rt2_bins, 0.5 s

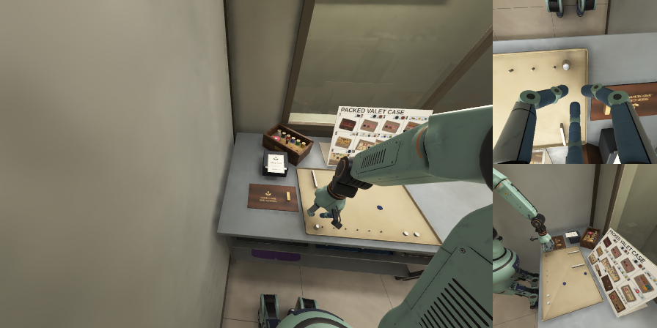R 351 -27 78, 4 6 -100, 54 84 7, 24, tips 0 -20 147, 17 10 146, -17 10 146. Base. Camera 51 217 665, 66 6 -75, 9 -100 0

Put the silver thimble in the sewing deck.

0 104 120 112 125 130 138 209 128 128 128 128 128 128 128 128 128 128 128 128
